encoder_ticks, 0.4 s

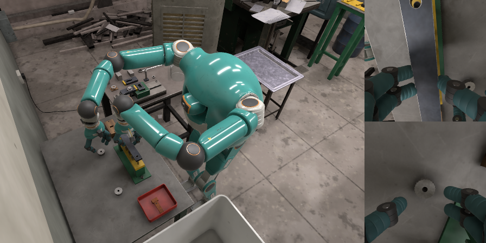R joints 98 44 -74 75 91 -89 -146, 569 -121 64, -1 -1 -100, -95 -31 1, 43, tips 0 -31 146, 12 30 146, -12 30 147. L joints 104 36 -65 90 -86 95 67, 470 -12 143, -1 -7 -100, 98 -18 0, 22, tips 0 21 146, 12 -20 146, -12 -16 145. Torso joints 450. Base. Camera 699 645 1033, -41 -53 -74, -83 56 5
3168,2549,1209,2903,3083,1040,385,43,0,-31,146,12,30,146,-12,30,147,3235,2456,1307,3073,1074,3128,2805,22,0,21,146,12,-20,146,-12,-16,145,450,0,0,2048

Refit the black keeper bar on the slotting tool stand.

3167,2549,1209,2903,3083,1040,385,44,0,-31,146,12,30,146,-12,30,146,3223,2459,1304,3085,1064,3114,2808,7,0,-15,126,12,9,133,-12,4,137,450,0,0,2048
